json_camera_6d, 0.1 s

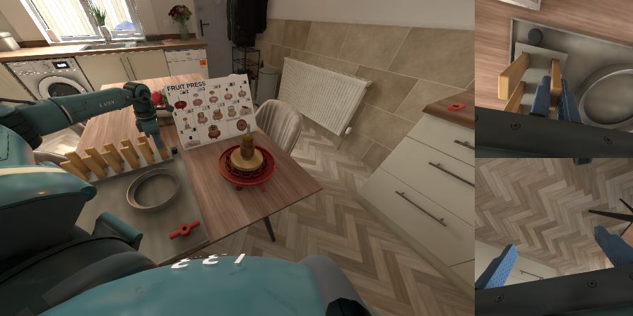R 447 100 138, 0 73 68, -90 -30 32, 110. L -322 -58 653, 1 73 68, 43 61 -66, 11. Base. Head 26 43. Camera 509, 0 -73 -68
{"right": {"position": [0.447, 0.100, 0.138], "rotation": [-0.434, 0.615, -0.659, -0.901, -0.296, 0.317], "gripper": 0.110}, "left": {"position": [-0.322, -0.058, 0.653], "rotation": [0.903, -0.297, 0.311, 0.430, 0.613, -0.663], "gripper": 0.011}, "base": [0.000, 0.000, 0.000], "head": [0.449, 0.751]}

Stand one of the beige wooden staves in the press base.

{"right": {"position": [0.447, 0.100, 0.138], "rotation": [-0.434, 0.615, -0.659, -0.901, -0.296, 0.317], "gripper": 0.110}, "left": {"position": [-0.319, -0.074, 0.633], "rotation": [0.897, -0.306, 0.319, 0.442, 0.609, -0.658], "gripper": 0.000}, "base": [0.000, 0.000, 0.000], "head": [0.447, 0.750]}
